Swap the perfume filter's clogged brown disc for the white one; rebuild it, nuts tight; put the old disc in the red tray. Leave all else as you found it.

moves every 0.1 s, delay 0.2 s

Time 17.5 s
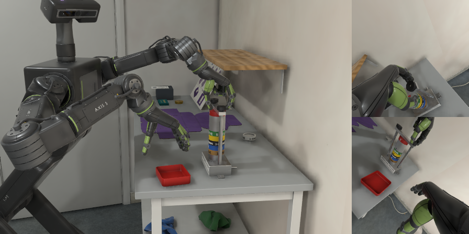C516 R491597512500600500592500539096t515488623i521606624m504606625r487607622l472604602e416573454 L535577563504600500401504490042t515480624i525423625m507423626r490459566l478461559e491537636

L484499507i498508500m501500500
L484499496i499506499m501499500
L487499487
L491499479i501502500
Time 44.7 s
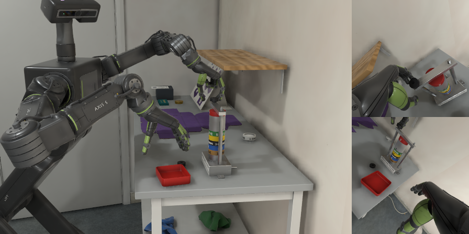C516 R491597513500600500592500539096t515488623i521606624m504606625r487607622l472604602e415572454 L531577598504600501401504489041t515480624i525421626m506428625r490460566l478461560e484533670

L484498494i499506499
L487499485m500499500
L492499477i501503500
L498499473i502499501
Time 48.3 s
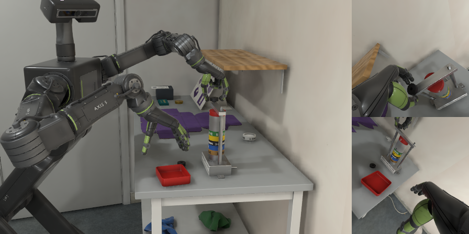C516 R491597513500600500592500539096t515488623i521606624m504606625r487607622l472604602e415572454 L535577593504600501401504489037t515480624i524428625m506428625r490460566l478461560e486532664

Lt500496500i500506500m500505500
Lt500501500i500506500m500505500
Lt500496499i499502499m500501499
Lt501488497i499503498m500503498r500499498l501500498
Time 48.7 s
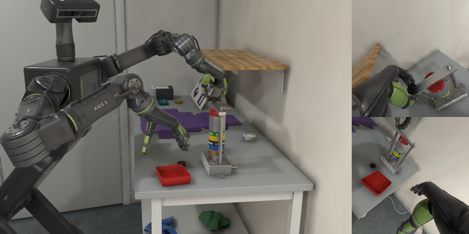C516 R491597513500600500592500539096t515488623i521606624m504606625r487607622l472604602e415572454 L535577593504600501401504489027t515476625i524434626m506434626r490460566l478461560e486532664

Lt502481495i499506497m500505497r500500497
Li499508498m500507497r500500497l501499497
Lr500500497
L499498501t501484496r500500497l501500498
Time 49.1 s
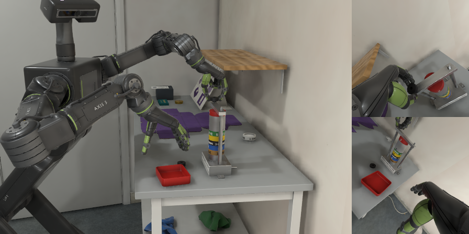C516 R491597513500600500592500539096t515488623i521606624m504606625r487607622l472604602e415572454 L535577593504600501401504489025t515474624i524434625m506434625r490460564l479461558e486532664

L499496501r500500497l500500498
L499495501r500500497l500500498
hold
Lr500499497l500499498
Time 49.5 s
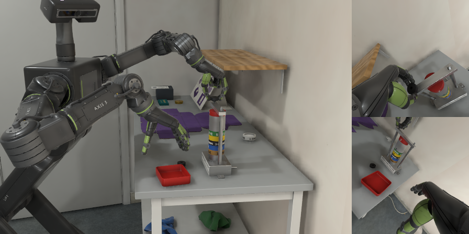C516 R491597513500600500592500539096t515488623i521606624m504606625r487607622l472604602e415572454 L535576593504600501401504489024t515474624i524434625m506434625r490460560l479460555e486532664

hold
hold
L499497501m500507498r500499499l500499498
L499495501
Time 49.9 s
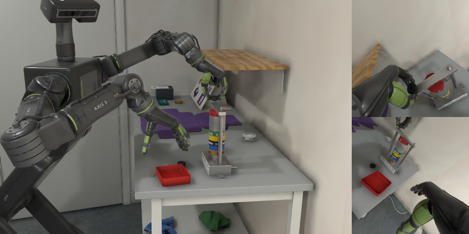C516 R491597513500600500592500539096t515488623i521606624m504606625r487607622l472604602e415572454 L535576593504600501401504489024t515474624i524434625m506434625r490459557l478459552e486532664

L497492501
L495490502r499499499e497493501
L485491504e495492505
L472495505e494494509
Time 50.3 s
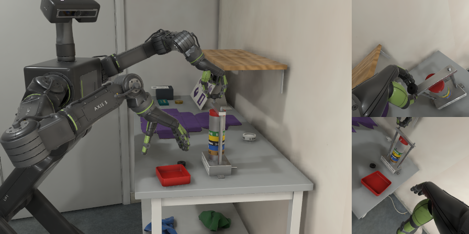C516 R491597513500600500592500539096t515488623i521606624m504606625r487607622l472604602e415572454 L534574593504600501401504489025t515474624i524434625m506434625r490458556l478458551e485531664

L462498506e493495512
L455501507e492495513
L459509507e494497510
L468518506499500500500e499505507
